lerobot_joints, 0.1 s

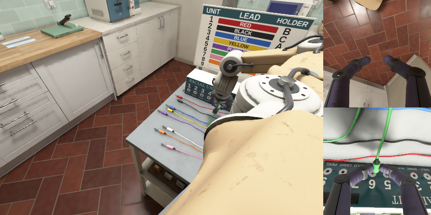R joints 88 110 -109 114 -69 -35 89, 141 -675 69, 3 -46 -89, 100 4 1, 7, tips 0 -14 146, 0 10 146. L joints 126 42 -121 130 -72 11 114, 325 294 188, 8 5 -100, -51 86 0, 25, tips 0 21 146, 0 -20 147. Torso joints 534. Base. Head -55 44. Camera 64 -69 587, 41 -59 -70, -82 -57 0
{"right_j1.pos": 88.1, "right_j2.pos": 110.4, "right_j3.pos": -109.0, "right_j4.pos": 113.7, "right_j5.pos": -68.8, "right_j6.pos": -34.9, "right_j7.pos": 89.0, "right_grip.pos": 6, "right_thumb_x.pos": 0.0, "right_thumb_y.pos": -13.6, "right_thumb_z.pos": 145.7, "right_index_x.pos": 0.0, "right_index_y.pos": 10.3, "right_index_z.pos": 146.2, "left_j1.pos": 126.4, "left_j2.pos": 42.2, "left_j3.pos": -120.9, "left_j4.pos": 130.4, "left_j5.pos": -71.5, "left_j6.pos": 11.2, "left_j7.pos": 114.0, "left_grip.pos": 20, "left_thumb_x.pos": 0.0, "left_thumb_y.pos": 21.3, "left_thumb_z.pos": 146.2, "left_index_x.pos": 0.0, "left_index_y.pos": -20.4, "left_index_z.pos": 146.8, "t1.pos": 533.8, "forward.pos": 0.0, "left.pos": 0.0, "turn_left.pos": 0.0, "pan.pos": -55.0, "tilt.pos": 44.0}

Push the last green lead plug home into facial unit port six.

{"right_j1.pos": 87.4, "right_j2.pos": 109.3, "right_j3.pos": -112.5, "right_j4.pos": 108.0, "right_j5.pos": -63.1, "right_j6.pos": -33.8, "right_j7.pos": 86.6, "right_grip.pos": 0, "right_thumb_x.pos": 0.0, "right_thumb_y.pos": -3.2, "right_thumb_z.pos": 141.2, "right_index_x.pos": 0.0, "right_index_y.pos": -5.2, "right_index_z.pos": 139.2, "left_j1.pos": 126.3, "left_j2.pos": 42.2, "left_j3.pos": -121.0, "left_j4.pos": 130.4, "left_j5.pos": -71.5, "left_j6.pos": 11.1, "left_j7.pos": 114.0, "left_grip.pos": 20, "left_thumb_x.pos": 0.0, "left_thumb_y.pos": 21.3, "left_thumb_z.pos": 146.1, "left_index_x.pos": 0.0, "left_index_y.pos": -20.5, "left_index_z.pos": 146.8, "t1.pos": 534.1, "forward.pos": 0.0, "left.pos": 0.0, "turn_left.pos": 0.0, "pan.pos": -54.9, "tilt.pos": 44.0}
